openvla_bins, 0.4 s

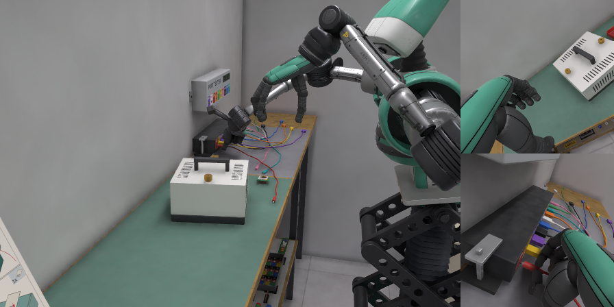R -22 -20 1753, -33 79 52, 22 -47 85, 0, tips 17 37 106, 19 55 108, 6 45 63, -10 43 56, -22 42 51. L 110 -82 1019, -1 95 30, 97 8 -22, 61, tips 15 -9 125, 21 -85 126, 4 -85 125, -12 -86 122, -27 -87 110. Base. Camera 538, 1 -95 -30

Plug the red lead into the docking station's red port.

129 128 128 161 131 121 0 128 128 128 128 128 128 128 128 128 128 128 128 128 128 128 128 128 128 128 128 128 161 128 128 128 128 128 128 128 128 128 128 128 128 128 128 128 128 128 128
